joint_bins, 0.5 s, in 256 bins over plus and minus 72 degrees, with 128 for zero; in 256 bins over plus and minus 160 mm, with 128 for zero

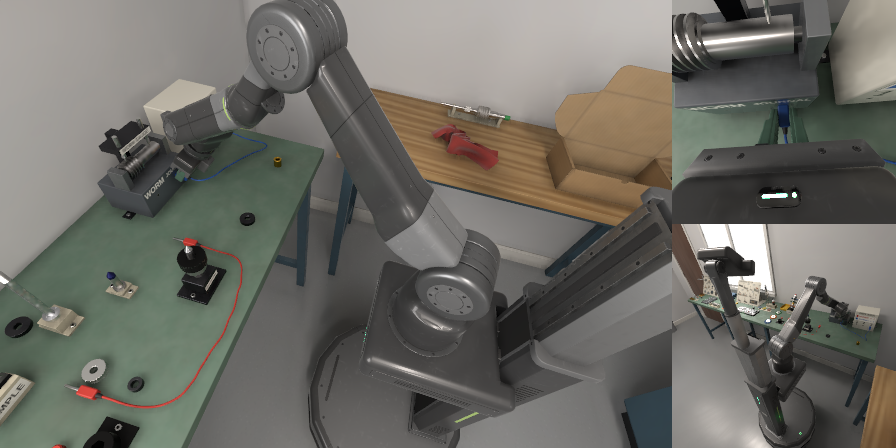R joints 13 56 67 18 26 -28, 748 -188 54, 55 1 -83, 2 -100 0, 15. Torso joints 482. Base. Camera 228 347 662, 10 -64 -76, -96 -27 10

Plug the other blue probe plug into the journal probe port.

128 127 130 129 127 127 1 128 128 128 128
